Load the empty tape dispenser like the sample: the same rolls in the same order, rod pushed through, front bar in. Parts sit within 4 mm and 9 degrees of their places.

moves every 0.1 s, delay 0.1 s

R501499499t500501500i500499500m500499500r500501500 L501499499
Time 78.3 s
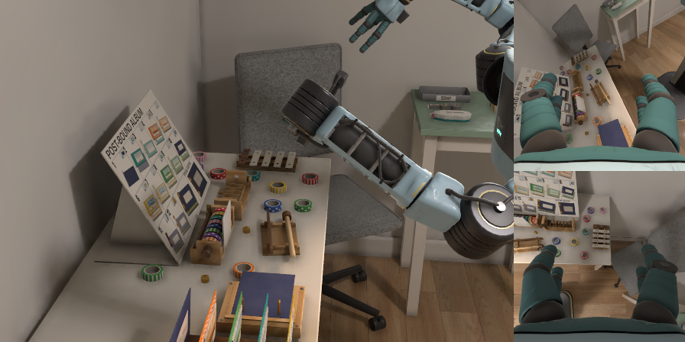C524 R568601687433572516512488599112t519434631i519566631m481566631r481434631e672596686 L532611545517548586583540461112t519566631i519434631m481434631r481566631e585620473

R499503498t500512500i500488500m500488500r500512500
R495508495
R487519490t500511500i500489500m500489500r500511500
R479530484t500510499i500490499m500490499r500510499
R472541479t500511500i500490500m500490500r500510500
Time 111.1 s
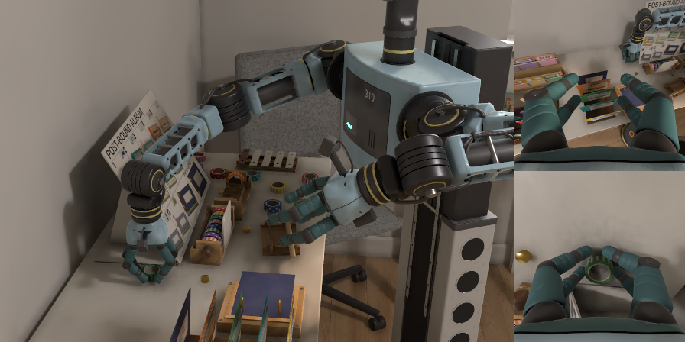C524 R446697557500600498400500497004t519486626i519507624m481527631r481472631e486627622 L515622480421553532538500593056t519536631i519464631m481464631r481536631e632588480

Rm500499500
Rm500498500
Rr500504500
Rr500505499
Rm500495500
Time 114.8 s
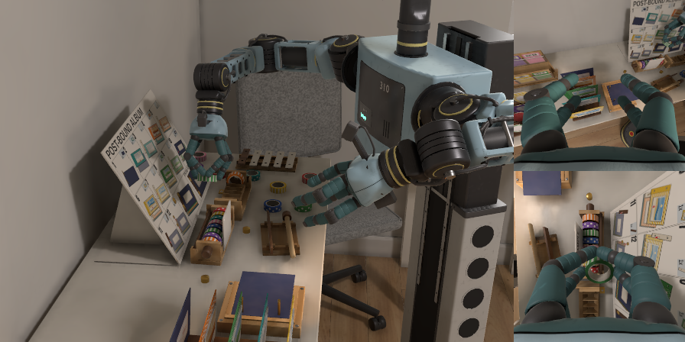C524 R476661608494589454401500513000t519490626i519504624m481527631r481473631e510617700 L526621496421553532538500593056t519536631i519464631m481464631r481536631e642588495

Rt500493503i500510504m500490498r500510498 B446459499
Rt500506498i500493497m500477493r500523493 B447460500
Rt500517493i500476488m500465486r500535486 B450462500
Rt500517492i500476487m500463484r500536484 B455466500
Rt500510495i500484491r500536484 B462471499
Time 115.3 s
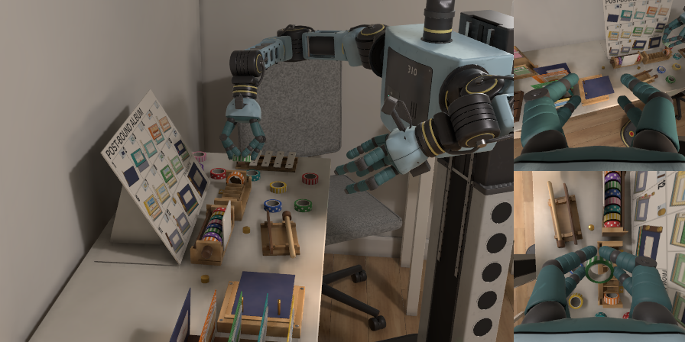C524 R495661636494588454401500514000t519492626i519504624m481527631r481473631e529618727 L546621524421553532538500593056t519536631i519464631m481464631r481536631e661588521

Rt500501500i500497499m500472490r500528490 B471478500
Rt500495502i500506503m500482495r500518495 B481486500
Rt500489504i500515506m500492498r500508498 B491494500
Rt500489504i500517506m500495499r500505499
Rt500497501i500505502m500486497r500514497
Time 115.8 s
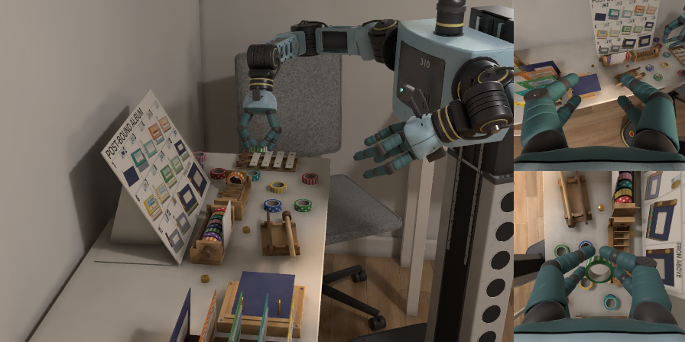C524 R503661647493588454401500514009t519485629i519511627m481528631r481472631e539618741 L554621536421553532538501593056t519536631i519464631m481464631r481536631e671588535

Rt500510496i500487494m500473491r500527491
Rt500519491i500474486m500463484r500537484
Rt500515493
Rt500507497i500488494m500465485r500535485
Rt500501500i500497499m500472490r500528490
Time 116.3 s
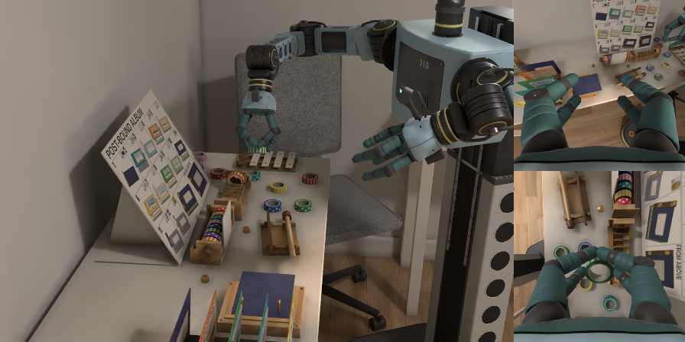C524 R503661647494588454401500514000t519492625i519503623m481527631r481473631e539618741 L553621535422553532538500593056t519536631i519464631m481464631r481536631e671588535

Rt500495503i500506503m500482495r500518495
Rt500489504i500515505m500492498r500508498
Rt500488504i500516506m500495499r500505499
Rt500497501i500505502m500486497r500514497
Rt500509496i500488494m500474491r500526491
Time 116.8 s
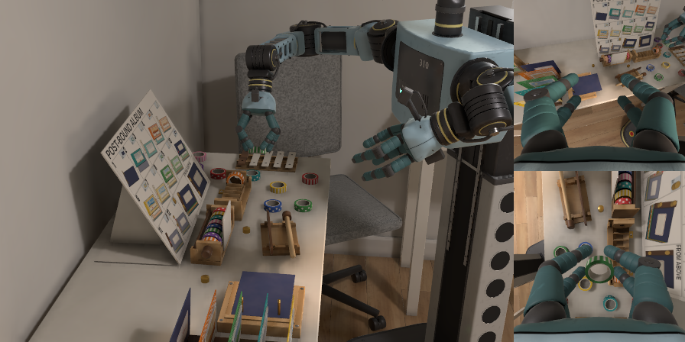C524 R503661647494589454401500514018t519481630i519516629m481528631r481472631e539618741 L553621535422553532538500593056t519536631i519464631m481464631r481536631e671588535

Rt500519491i500474486m500463484r500537484
Rt500515493i500478488
Ri500487493
R499502504t500501500i500497500m500472490r500528490
R495505509t500495503i500506504m500482495r500518495
R488513518t500489504i500515506m500492498r500508498
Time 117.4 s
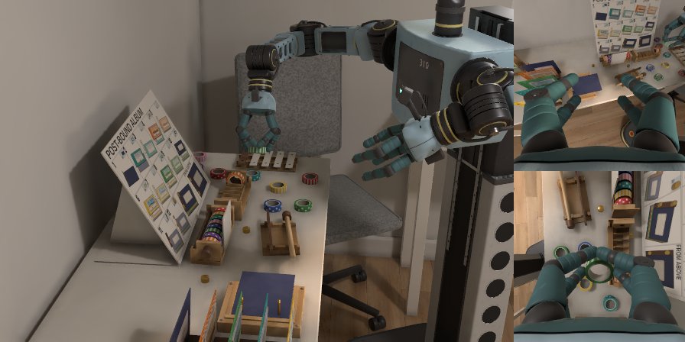C524 R503661647494589454401500514000t519492626i519503623m481527631r481473631e539618741 L553622535422553532538500593056t519536631i519464631m481464631r481536631e671588535

R480521529t500489504i500516506m500495499r500505499
R473528539i500513504
R469534546t500494501i500510502m500496499r500504499
R469535546t500494501i500508501m500497500r500503500
R472535541t500494501i500507501m500498500r500502500
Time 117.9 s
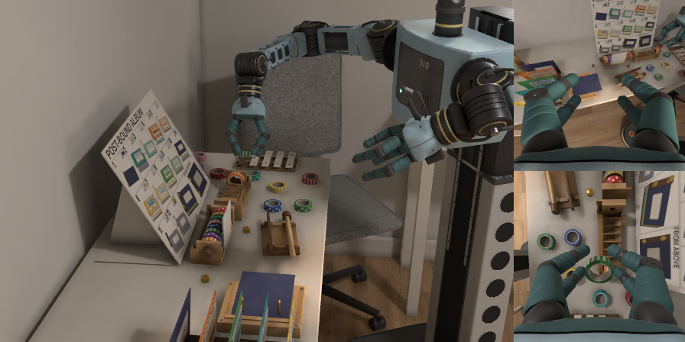C524 R495669657494588454401500513024t519479630i519519630m481528631r481472631e543618745 L553621535422553532538500593056t519536631i519464631m481464631r481536631e671588535

R480530530t500497501i500504501m500497500r500503500
R488523519500500501500r500504500
R494515510m500496500
Rm500495499r500505499
Rr500505499
